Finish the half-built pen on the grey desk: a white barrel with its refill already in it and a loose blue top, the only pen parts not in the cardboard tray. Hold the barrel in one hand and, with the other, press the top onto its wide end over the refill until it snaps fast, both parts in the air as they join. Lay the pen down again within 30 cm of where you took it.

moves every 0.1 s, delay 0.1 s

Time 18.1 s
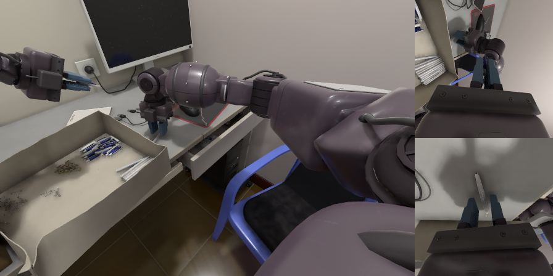C541 R457607378496599487595500470026e540558355 L424553359553553566533415541008e389545245

R500506500
R500506500
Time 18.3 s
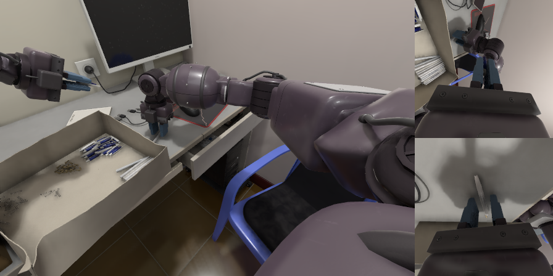C541 R457608378496599487595500470021e540559355 L424553359553553566533415541008e389545245

R500505500
R500505500
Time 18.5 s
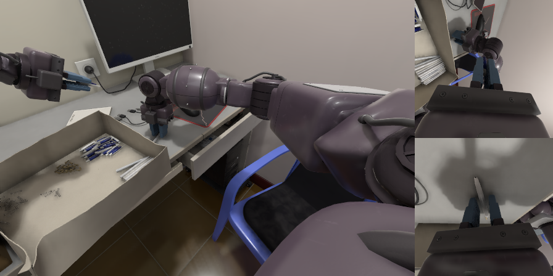C541 R457609378496599487595500470021e540559354 L424553359553553566533415541008e389545245

R500506500
R500500500
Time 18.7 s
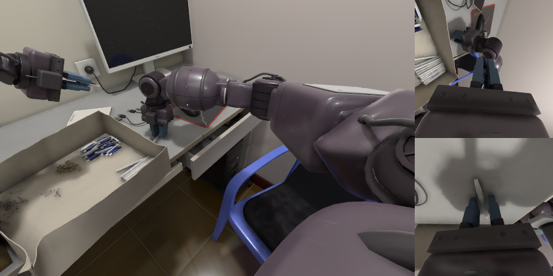C541 R457610378496599487595500470021e540559355 L424552359553553566533415541008e389545245

hold
hold
